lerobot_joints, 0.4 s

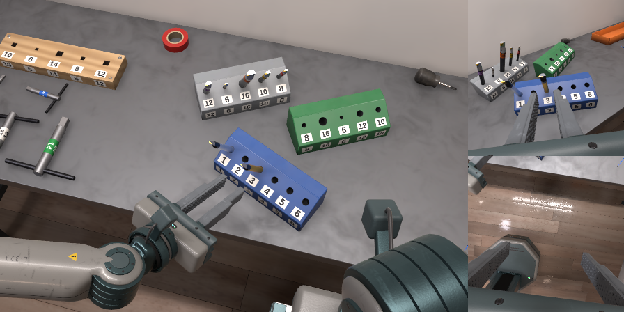R joints 153 34 -128 84 -43 102 -143, 532 -284 320, 0 0 -100, 0 -100 0, 128. L joints 116 13 -115 98 39 -46 95, 787 -91 123, 82 -38 -42, -42 -91 0, 28. Torso joints 455. Camera 448 -198 870, 47 13 -87, 25 -97 -1
{"right_j1.pos": 153.1, "right_j2.pos": 34.4, "right_j3.pos": -127.6, "right_j4.pos": 83.8, "right_j5.pos": -42.9, "right_j6.pos": 101.5, "right_j7.pos": -143.1, "right_grip.pos": 100, "left_j1.pos": 115.8, "left_j2.pos": 13.4, "left_j3.pos": -115.4, "left_j4.pos": 98.1, "left_j5.pos": 38.7, "left_j6.pos": -45.7, "left_j7.pos": 95.2, "left_grip.pos": 22, "t1.pos": 455.0}

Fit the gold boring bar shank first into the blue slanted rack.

{"right_j1.pos": 153.1, "right_j2.pos": 34.4, "right_j3.pos": -127.6, "right_j4.pos": 83.7, "right_j5.pos": -42.9, "right_j6.pos": 101.6, "right_j7.pos": -143.1, "right_grip.pos": 100, "left_j1.pos": 111.9, "left_j2.pos": 9.0, "left_j3.pos": -116.5, "left_j4.pos": 87.0, "left_j5.pos": 39.3, "left_j6.pos": -40.3, "left_j7.pos": 92.2, "left_grip.pos": 22, "t1.pos": 454.5}
